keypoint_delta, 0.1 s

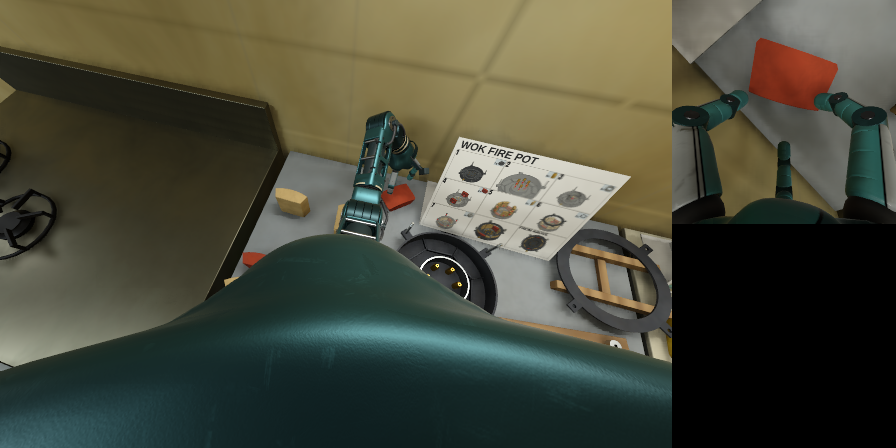R 199 683 475, 5 100 -7, -98 4 -17, 84, tips 0 -55 153, 42 24 152, -42 24 152. Base. Camera 757, 0 91 41, 100 0 0

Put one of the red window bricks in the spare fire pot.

R501501500516499504482501498t500496500i510505500m490506500 B500500500
